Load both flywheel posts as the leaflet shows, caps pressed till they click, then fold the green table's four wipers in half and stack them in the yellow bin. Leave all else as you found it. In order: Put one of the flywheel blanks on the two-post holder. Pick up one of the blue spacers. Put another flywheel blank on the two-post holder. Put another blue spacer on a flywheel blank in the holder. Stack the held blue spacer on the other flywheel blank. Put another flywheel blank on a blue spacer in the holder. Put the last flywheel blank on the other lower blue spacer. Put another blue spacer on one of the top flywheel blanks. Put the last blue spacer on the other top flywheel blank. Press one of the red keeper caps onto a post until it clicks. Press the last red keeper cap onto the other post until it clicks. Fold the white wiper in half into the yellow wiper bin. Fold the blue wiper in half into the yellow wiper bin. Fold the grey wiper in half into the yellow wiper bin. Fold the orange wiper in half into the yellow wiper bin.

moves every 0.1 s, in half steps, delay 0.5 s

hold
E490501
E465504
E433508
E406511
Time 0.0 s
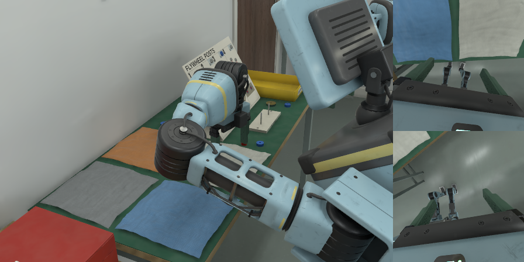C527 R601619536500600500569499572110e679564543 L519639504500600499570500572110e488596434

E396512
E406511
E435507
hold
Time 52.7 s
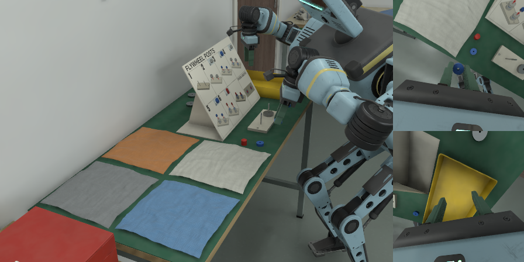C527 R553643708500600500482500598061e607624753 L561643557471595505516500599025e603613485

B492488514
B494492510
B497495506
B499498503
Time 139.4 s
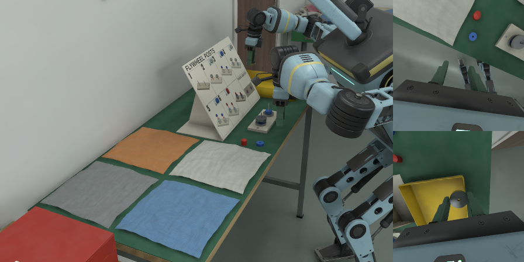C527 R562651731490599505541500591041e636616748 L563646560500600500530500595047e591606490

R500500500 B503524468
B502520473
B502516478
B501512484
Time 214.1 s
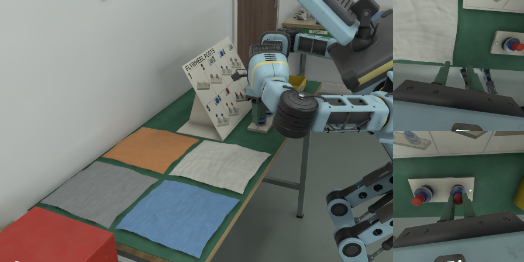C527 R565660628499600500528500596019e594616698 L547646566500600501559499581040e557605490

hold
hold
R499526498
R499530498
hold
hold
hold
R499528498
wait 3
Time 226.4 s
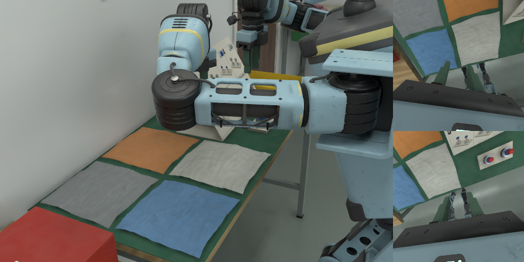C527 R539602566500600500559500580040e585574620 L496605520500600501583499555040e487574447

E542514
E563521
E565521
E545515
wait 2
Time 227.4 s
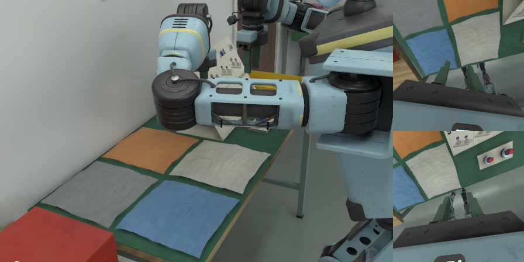C527 R540602566500600500559500580040e585574620 L496605520500600501583499555040e487574447

R497508499500494500500 L500506500500492500500
R496516500500488500500e504496503 L503516501500484500500e499494494
R495524498500480500500e507488505 L503524501500476500500e499486489
R493528499500474500500e506488503 L503528501500470500500e499486489
R491534500500472500500e506490503 L503532501500468500500e501498493
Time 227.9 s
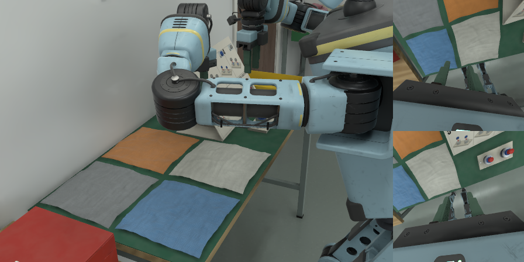C527 R540602566500600500559500580040e585574620 L497605520500600501583499555040e487574447

R491534500500472500500e505492502 L503532501500468500500
R490534498500472500500e500502500 L503532501500466500500
R492534497499472498500 L503532501500466500500
R493534499499472498500 L503532501502468499500
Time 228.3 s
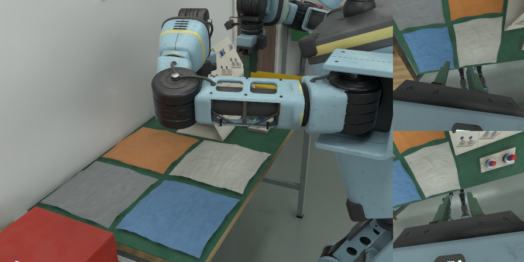C527 R539607566500600500550500587040e586573620 L497609520500600501574500567040e487573446

R490532498500474500500 L504532503502468499500
R490534498500474500500 L503532501500466500500
R493534499500472500500 L503532501500466500500
R493532499500472500500 L503532501500468500500
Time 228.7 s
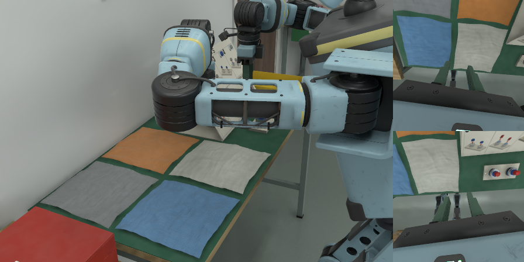C527 R537614565500600500530500595040e586572621 L498616520500600500555500584040e487574445

R492532497500472500503 L503532501500468500503
R490534498500472500500 L503532501500466500500
R490534498500472500500 L504532503500466500500
R492534497500472500500 L504532503500468500500
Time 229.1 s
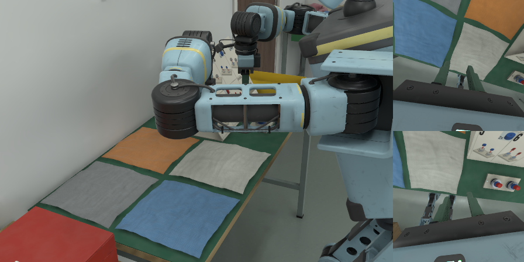C527 R535622565500600500509500600040e585577620 L498623521500600501532500595040e487578445

R493534499500474500500 L503532501500468500500
R493534499500474500500 L504532500500466500500
R490532498498472501500 L504532500500466500500
R490532498500472500500 L503532501502468499500
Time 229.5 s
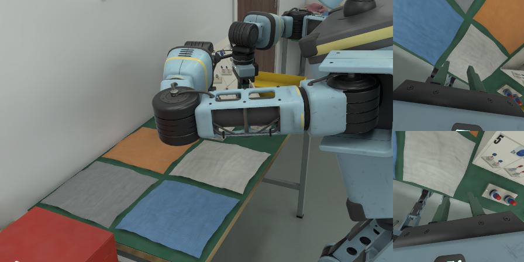C527 R533629565500600500487500599043e585581620 L499630521500600500506500600043e487582445

R490532498500472500500e495506496 L503532501502468499500
R492534497500472500500 L503532501500466500500
R491534500500474500500 L503532501500466500500
R493534499500474500500 L503534501500468500500
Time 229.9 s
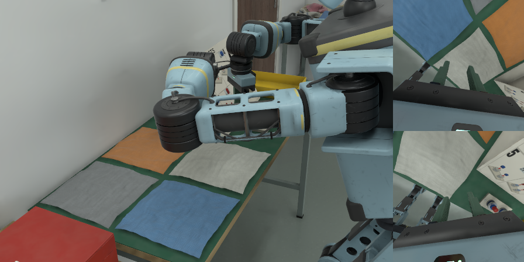C527 R531637565500600500467500594043e584585619 L500637521500600500481500598043e488586445

R490532498500472500500 L503532501500468500500
R490534498500472500500 L504532500500466500500
R492534497500472500500 L503532501500466500500
R492532497500472500500 L503532501500468500500
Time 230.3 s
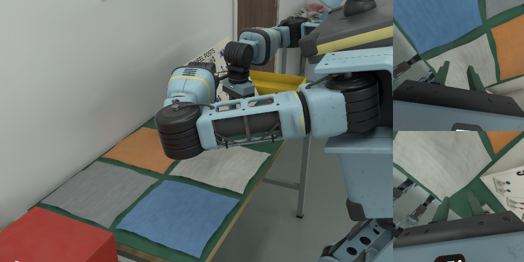C527 R529644564500600500447500585043e583587618 L501645521500600500456500590043e489590445

R493532499500472500500 L503530501500468500500
R491534500500474500500 L503532501500466500500e503514501
R491532500500474500500 L503532501500468500500
R495526498500478500500 L503524501500474500500
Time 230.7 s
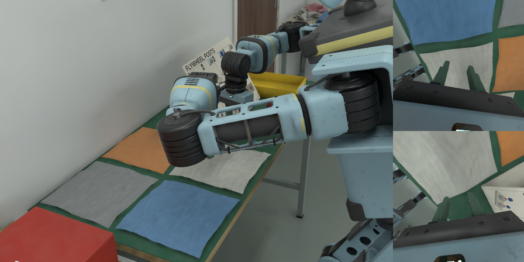C527 R527651564500600500432500574043e582591616 L501651521500600500437500578043e490595445

R495518498500484500500 L503516501500482500500
R497510499 L501510502500490500500
L500504500
hold
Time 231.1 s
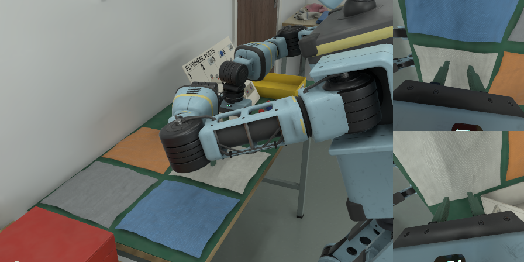C527 R525659564500600500417500556043e581594615 L502659522500600500418500557043e491599445

hold
hold
R501510502 L501512502
R502522504 L504522503
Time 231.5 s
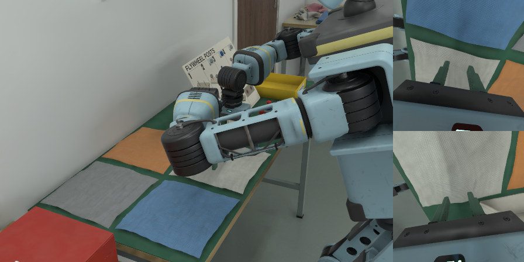C527 R524663564500600500412500547043e580596614 L502662522500600500412500547043e491602446

R503528505 L505528502
R501526506 L504528503
R503526505e502504499 L503528501
R504526503 L503526501
R501518502 L503518501
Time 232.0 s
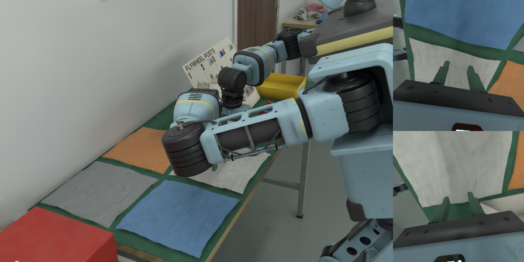C527 R525664564500600500412500547043e580596614 L502664522500600500412500547043e492602446

R500512500 L500510500
R498506501 L498506501
R500506500 L500508500
R500506500 L500508500
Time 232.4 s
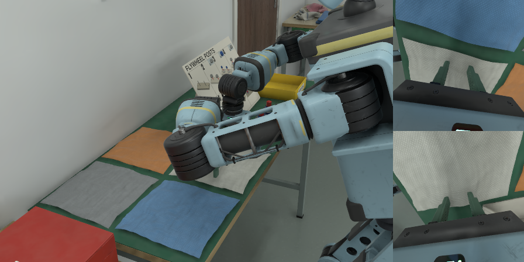C527 R525670565500600500412500547043e581598614 L503670522500600500412500547043e493605447

R500506500 L500506500
R500504500 L500504500
R500502500
hold
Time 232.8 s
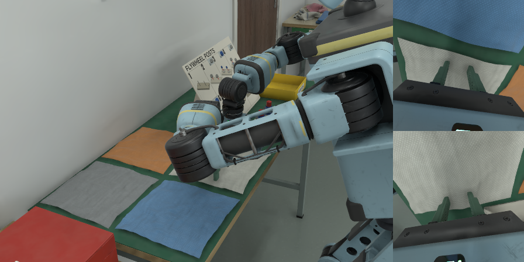C527 R525673565500600500412500547043e581600613 L503673523500600500412500547043e493606447

hold
R500502500
R500504500
L500504500
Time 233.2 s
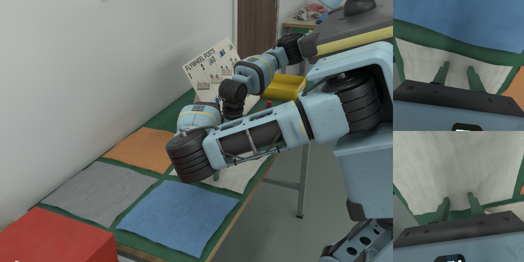C527 R525674565500600500412500547043e581600613 L503673523500600500412500547043e494607447

hold
hold
R500502500500500500494 L500504500500500500494
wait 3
R498502501500500500496 L500504500500500500495
hold
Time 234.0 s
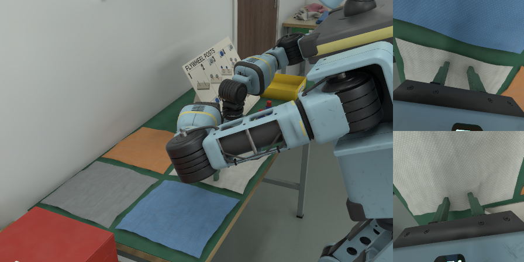C527 R525674565500600500412500547040e581600613 L503673523500600500412500547043e494607447

hold
hold
R498502501500500500494 L498504501500500500495
hold
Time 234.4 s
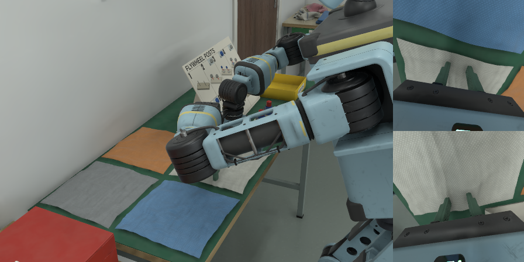C527 R525674565500600500412500547033e581600613 L504673522500600500412500547033e494607447

hold
hold
R500502500501500502495 L500504500501500502494
hold
hold
